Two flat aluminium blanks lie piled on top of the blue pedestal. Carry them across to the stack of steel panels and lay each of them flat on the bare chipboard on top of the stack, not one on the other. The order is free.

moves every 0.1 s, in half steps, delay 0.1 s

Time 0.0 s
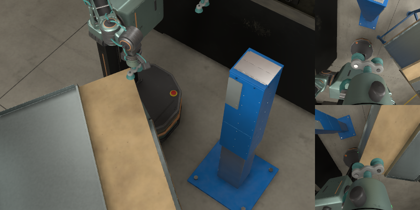C556 R467854530500600499439500421040e430817600 L536851613500600499439499421039e523824688

hold
R500496500 L500496500
R500484500e500486500 L500484500e500486500
R500470500e502468500 L500470500e500468500
R500456502e500456500 L500456502e500456500
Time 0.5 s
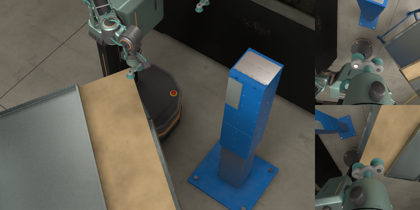C556 R467851530500600499439500421040e430814600 L536848613500600499439499421039e523821688

R500448502e496456498 L498448502e502456500
R500448502e496458498 L500448500e502458500
R500454500e498458498 L500454500e502458500
R500456500e500458500 L500458500e500458500
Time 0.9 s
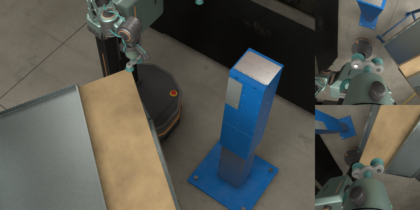C556 R467841530500600499439500421040e429807599 L536839613500600499439499421039e523814688

R500458500e500458500 L500458500e500458500
R500456500e500458500 L500456500e500458500
R500458500e500458500 L500458502e500458500
R500462500e502458500 L500462502e500458500
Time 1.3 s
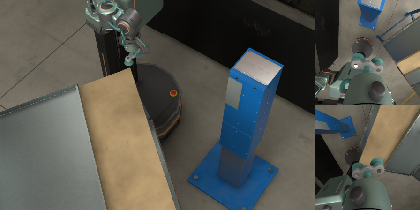C556 R467831530500600499439500421040e429796599 L536828613500600499439499421039e524803688

R500460500e502458500 L500460500e500458500
R500464500e502458502 L500464500e498458500
R500474502e506462504 L500474500e496460502
Re506478504
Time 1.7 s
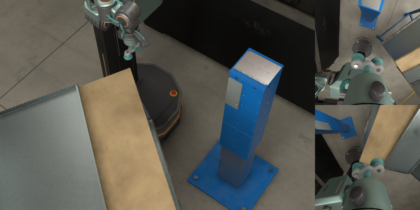C556 R467824530500600499439500421040e430787600 L536821613500600499439499421039e523794688

hold
hold
hold
hold
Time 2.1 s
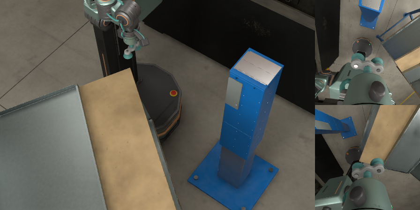C556 R467824530500600499439500421040e430787600 L536821613500600499439499421039e523793688

R516508510 L512498518
R536522519 L529498537
R561536531 L545498557
R579542538 L554500569
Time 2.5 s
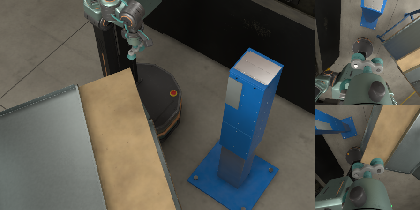C556 R472827532500600500439500421040e433786601 L539821618500600499439499421039e523792691

R587548540 L556500573
R587552540 L554498571e511490546
R587556540 L552498567
R587556540 L550498563
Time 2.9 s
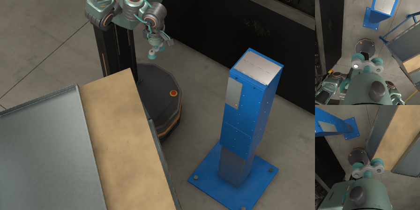C556 R493840542500600500439499421040e446788607 L552821635500600499439499421039e525788704

R587554542 L541498551
R587552544 L529498537
R589552542 L514500520
R589554540
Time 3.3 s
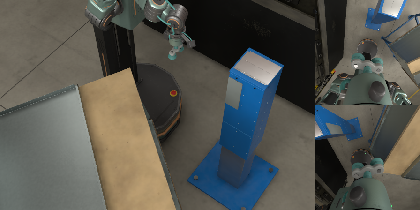C556 R509850550499600500439499421040e454790608 L559821643500600499439499421039e525788708

R587556538
R587556540
R589554542
R589554542
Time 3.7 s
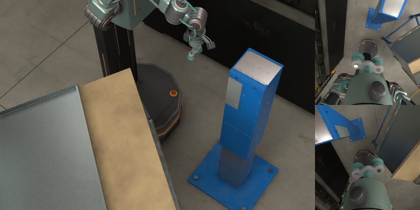C556 R530863560500600500439500421040e468796608 L559821643500600499439499421039e525788708

R587552540500502498500
R587554540
R587554540
R589556540
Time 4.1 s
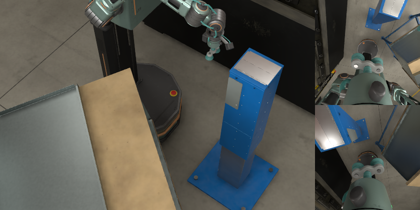C556 R549875568500600500438500421040e480805606 L559821643500600499439499421039e525788708

R589554540
R589554540
R587554542
R585554540
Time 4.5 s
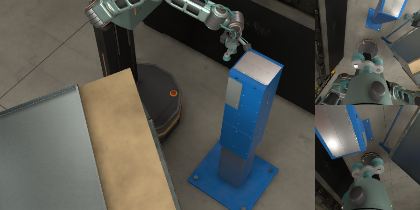C556 R568887577500600500438500421040e493819604 L559821643500600499439499421039e525788708

R583552538498500500500
R575548532
R557536525
R538524517
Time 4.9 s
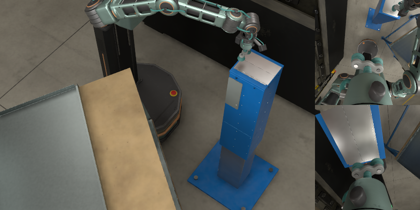C556 R583896584499600500438500421040e503838604 L559821643500600499439499421039e525788708

R518510510
hold
R500498500
hold
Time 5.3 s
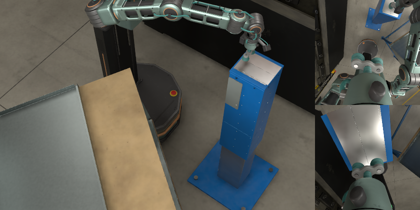C556 R586898586500600500438500421040e505842604 L559821643500600499439499421039e525788708

R500504498
R502520496
R502538494500498500500
R502542496
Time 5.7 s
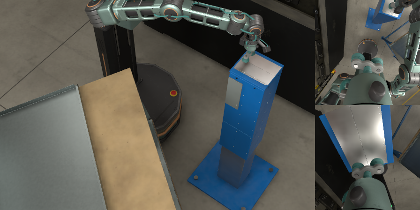C556 R586902585500600500439500421040e506844604 L559821643500600499439499421039e525788708

R502536496500498500500
R500526498
R500520500
R500518500
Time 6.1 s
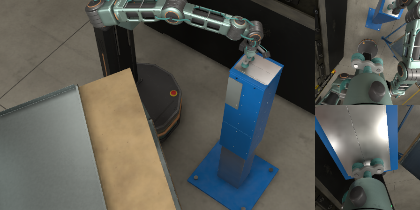C556 R586908585500600500439500421040e507847604 L559821643500600499439499421039e525788708

R500516500
R500510500
hold
hold
